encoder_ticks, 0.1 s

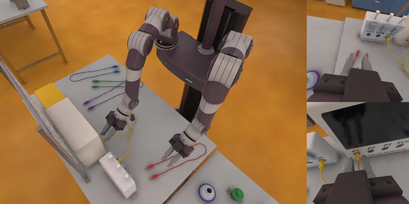R joints -21 52 32 78 30 -34 -11, 608 -45 86, 77 -1 -64, -1 -100 0, 28. L joints 18 30 41 109 -23 -47 0, 486 263 133, 73 -6 -68, -8 -100 1, 28. Torso joints 775. Base. Camera 745 424 966, -42 -42 -80, -73 68 2
1807,2640,2413,2937,2395,1657,1919,28,2257,2388,2512,3293,1785,1508,2052,28,775,0,0,2048

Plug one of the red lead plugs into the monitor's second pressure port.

1824,2532,2465,3040,2345,1619,1962,28,2244,2483,2519,3215,1704,1493,2032,28,775,0,0,2048
